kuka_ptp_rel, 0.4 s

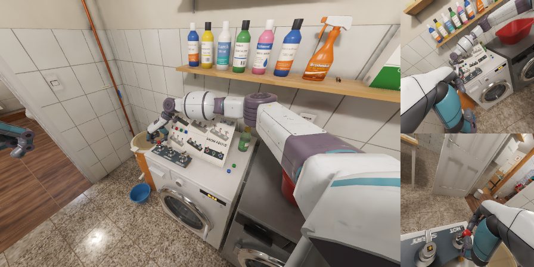R joints 102 44 -92 72 115 -53 -51, 837 -223 81, -1 1 -100, 37 93 0, 6, tips 24 39 133, 27 73 135, 9 56 78. L joints 86 51 -33 117 98 -93 -8, 581 179 398, 0 0 -100, -35 94 0, 28, tips 24 -24 133, 25 -92 135, 9 -54 93. Torso joints 492. Base. Head -37 37. Camera 178 -52 622, 64 -48 -60, -60 -80 0

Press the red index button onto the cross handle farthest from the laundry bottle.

R: PTP_REL {A1 -0.85, A2 -0.28, A3 0.27, A4 -0.73, A5 0.00, A6 0.25, A7 -0.74}
R: GRIP(0.0)
R: SET_thumb({thumb_x 0.0, thumb_y 3.3, thumb_z -1.2})
R: SET_index({index_x 0.2, index_y -3.2, index_z -1.3})
L: PTP_REL {A1 0.06, A2 -0.12, A3 -0.09, A4 -0.14, A5 -0.08, A6 -0.03, A7 -0.03}
L: GRIP(28.4)
